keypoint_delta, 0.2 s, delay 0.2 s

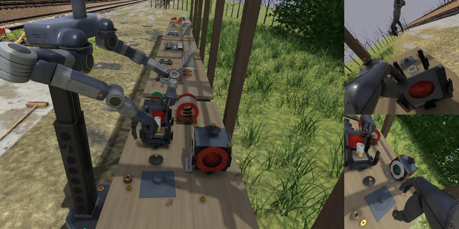R -97 540 785, 0 100 -1, 88 0 48, 58, tips 15 10 124, 24 83 125, 6 83 125, -10 40 66, -21 39 59. L -14 650 1244, -19 93 -32, -7 31 95, 0, tips 15 -43 123, 24 -53 126, 6 -64 126, -10 -43 56, -22 -41 51. Base. Camera 841, 2 48 87, 100 -5 0

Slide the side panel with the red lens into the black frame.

R500500500503500502496500498t500500500i500500500m500500500r500500500l500500500 L500512500501498496500501505t507455468i491533479m498535473r500500500l500500500
